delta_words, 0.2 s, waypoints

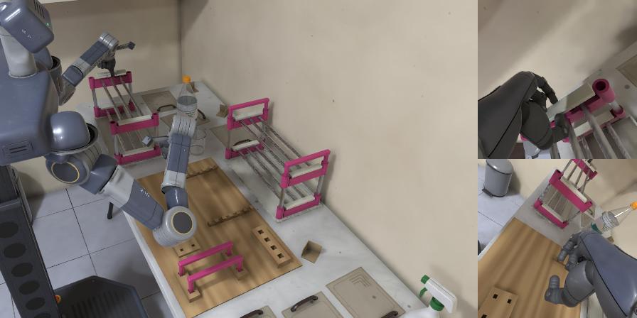R -187 897 1135, 0 100 0, -45 0 90, 15, tips 17 25 106, 18 68 108, 6 43 74, -10 40 66, -22 39 59. L -536 911 1790, -2 100 3, 44 4 -90, 9, tips 18 -30 107, 18 -63 108, 6 -45 62, -10 -43 56, -22 -42 51. Base. Camera 1868, 4 61 79, 100 -6 0

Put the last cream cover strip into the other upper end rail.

R right 0 tipaway 0 close 1t500500500i500500500m500500500r500500499l500500500 L left 4 down 2 near 2 tipaway 1 close 9t500495497i501505498m500500500r500500500l500500500 B500500500
